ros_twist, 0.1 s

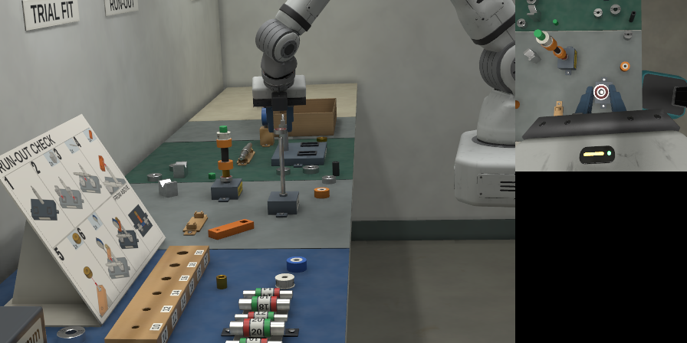R 546 95 193, 14 -48 -86, -97 -26 -1, 29. Camera 87 1788 514, 28 -93 -23, -96 -28 -5

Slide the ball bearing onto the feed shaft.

twist: {linear: {x: -0.004, y: 0.003, z: -0.067}, angular: {x: 0.00, y: 0.00, z: 0.00}}
gripper: {position: 0.000}
